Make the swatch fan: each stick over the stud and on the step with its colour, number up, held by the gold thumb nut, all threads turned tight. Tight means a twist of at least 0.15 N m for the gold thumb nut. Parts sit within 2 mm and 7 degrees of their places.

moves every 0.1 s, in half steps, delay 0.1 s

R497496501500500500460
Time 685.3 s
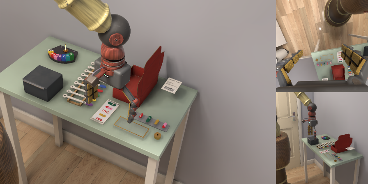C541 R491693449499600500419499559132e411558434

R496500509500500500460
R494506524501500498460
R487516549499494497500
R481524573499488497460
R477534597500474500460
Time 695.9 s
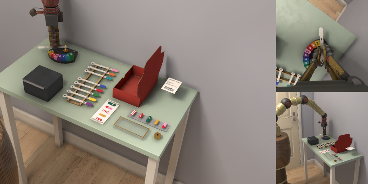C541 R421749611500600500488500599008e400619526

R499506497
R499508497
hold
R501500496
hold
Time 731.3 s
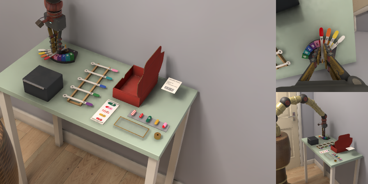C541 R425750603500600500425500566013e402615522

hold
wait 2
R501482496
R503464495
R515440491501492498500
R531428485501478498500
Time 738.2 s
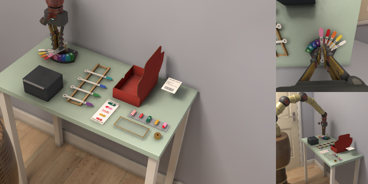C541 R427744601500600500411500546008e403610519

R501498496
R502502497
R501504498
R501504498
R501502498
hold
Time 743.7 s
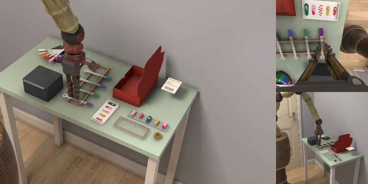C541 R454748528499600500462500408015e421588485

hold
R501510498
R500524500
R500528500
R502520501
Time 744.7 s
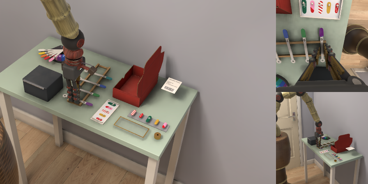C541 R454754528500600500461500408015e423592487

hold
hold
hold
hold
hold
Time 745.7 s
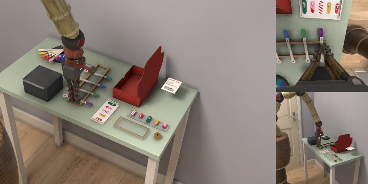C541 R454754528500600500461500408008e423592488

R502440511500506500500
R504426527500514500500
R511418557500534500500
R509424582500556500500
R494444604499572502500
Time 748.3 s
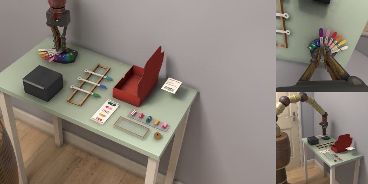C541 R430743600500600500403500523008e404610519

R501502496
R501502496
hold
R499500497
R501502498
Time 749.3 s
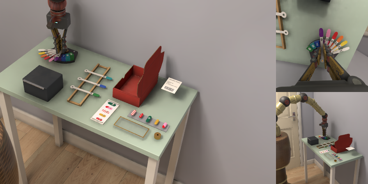C541 R430747600500600500403500523008e404612520

R499504497
R499502497
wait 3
R501496496500500500510
R501496496500500500507
hold
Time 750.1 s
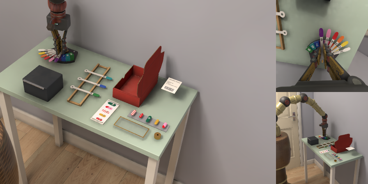C541 R430748600501600500403501523008e404613520

hold
hold
R501496498
hold
hold
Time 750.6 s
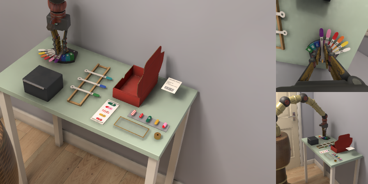C541 R430748600500600500403501523015e404613520

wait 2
R501480496
R503460492502498501500
R516434479502490501500
R532426459500476500500
R554434432500448500500
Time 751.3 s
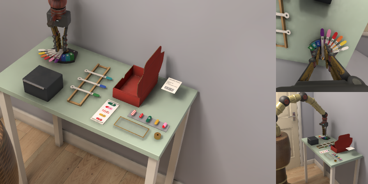C541 R431742599500600500402500521015e405608517

R570454412498424499500
R581472402498410499500
R584484404498406499500
R581504405498406499500
R579520408498406499500
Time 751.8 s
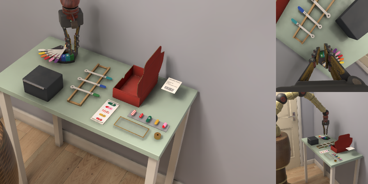C541 R448731578500600501409500459015e412595504

R569534416498414499500
R560542427498426499500
R543550445498448499500
R528554461499468497500
R512544482499486497500
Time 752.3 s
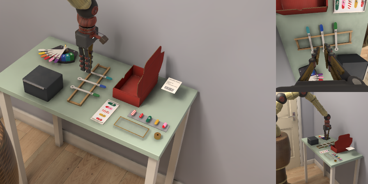C541 R464741559499600500455500411015e423596497

R505530492
R501514498500498500500
R499502497
hold
hold
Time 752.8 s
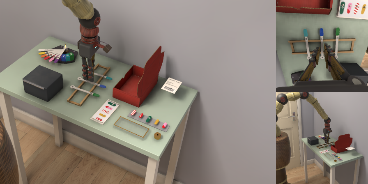C541 R466748557500600500462500408015e425600498

R499510497
R501524498
R499530497
R501522498
R500508500
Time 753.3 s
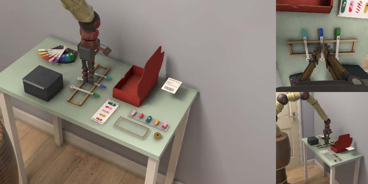C541 R466752557500600500462499408015e426603500

R499500497
hold
hold
R501496498500500500484
hold
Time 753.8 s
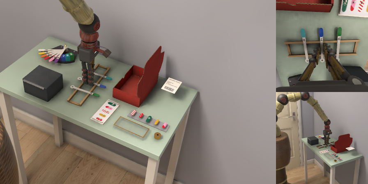C541 R466754557500600500462500408015e427604500

hold
hold
hold
hold
hold
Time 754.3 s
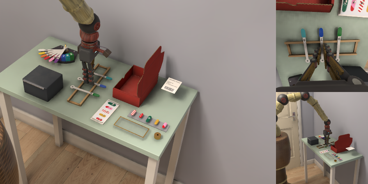C541 R466754557500600500462500408009e427604500

hold
hold
hold
R498482499
R496466502501502498500
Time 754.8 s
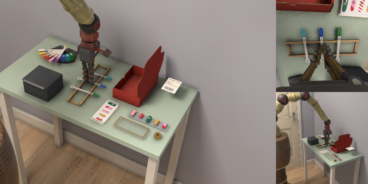C541 R466754557500600500462500408008e427604500

R487444516501510498500
R473434530500520500500
R454436556499544502500
R440446578501568503500
R431456591502582501500
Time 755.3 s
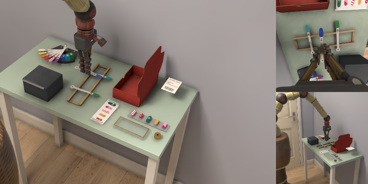C541 R461742563500600500448500415008e421597500

R427462593502586501500
R425472592502586501500
R428486589501582503500
R435500582502570501500
R442514570502554501500
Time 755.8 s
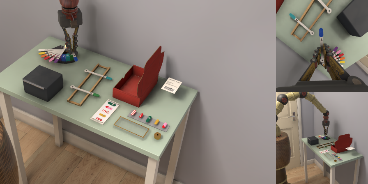C541 R443734587501600499404500471008e410600510

R458526549502534501500
R473536530502518501500
R490534512
R497526501
R501510498
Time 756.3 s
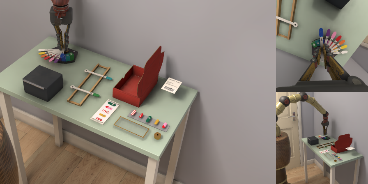C541 R433742600500600499400500499008e406610518

hold
hold
hold
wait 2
R499498497
R499500497
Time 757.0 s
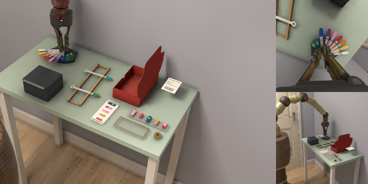C541 R433744600500600500400500499008e406611519

R499502497
hold
R501500496
R501500496
R502502497
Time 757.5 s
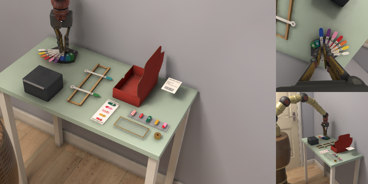C541 R433745600500600500400500499008e406611519

R501504498
R501506498
R499506497
R499504497
R499502497
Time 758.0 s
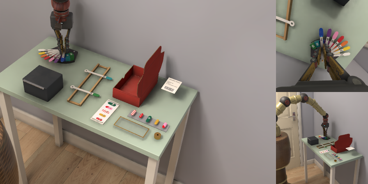C541 R433747600500600500400500499008e406613519

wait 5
R501496496
hold
hold
hold
R499494497500500500510
R499494497500500500507
hold
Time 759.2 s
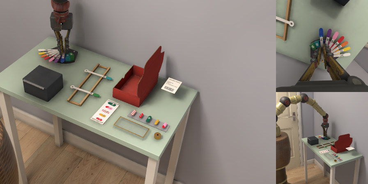C541 R433747600500600499400500499008e406613520

hold
hold
hold
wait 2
R501482496
R503466495
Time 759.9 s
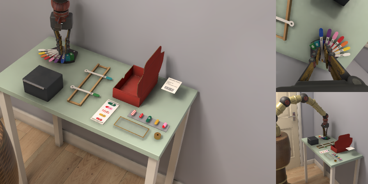C541 R433747600500600499400500499015e406613520

R513442487503494499500
R525432476502484501500
R551436455500462500500
R573452436498438499500
R591474423498422499500
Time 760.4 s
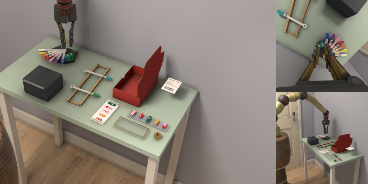C541 R440734594500600500402500481015e408604514

R596488426500416500500
R595510431498416499500
R591524438498418499500
R578538446498428499500
R566542457498440499500
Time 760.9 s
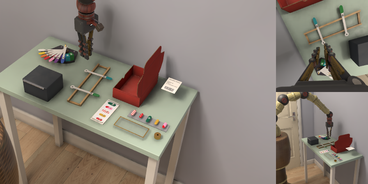C541 R463735577499600500438500421015e420600505

R545546467499460497500
R528544480501476498500
R510536488
R503526495501496498500
hold
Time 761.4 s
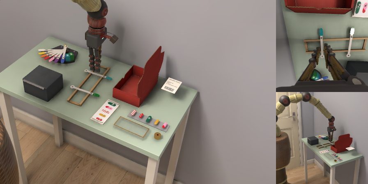C541 R472747571499600500461500408015e427607504

R499502497
hold
hold
R499512497
R500524500
R499530497
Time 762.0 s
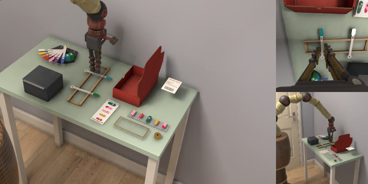C541 R472749571500600500461501408015e428608505

R500520500500500500500
R501510496
R499502497
hold
R499496497
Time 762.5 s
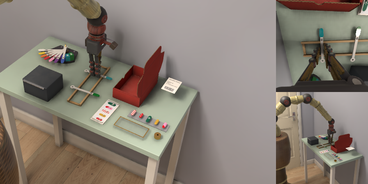C541 R472754571500600500461500408015e429612506

R499496497500500500484
hold
hold
hold
hold
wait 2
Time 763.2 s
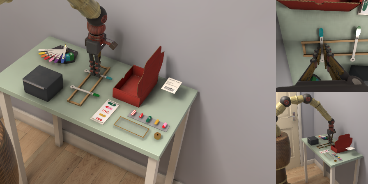C541 R472754571500600500461500408009e429612506

hold
hold
hold
hold
hold
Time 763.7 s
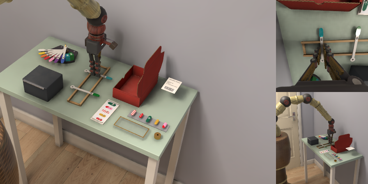C541 R472754571500600500461500408008e429612506

R499480497
R497460501500502500500
R483436511500512500500
R463428524500526500500
R438428548502550501500
R415442564502570501500
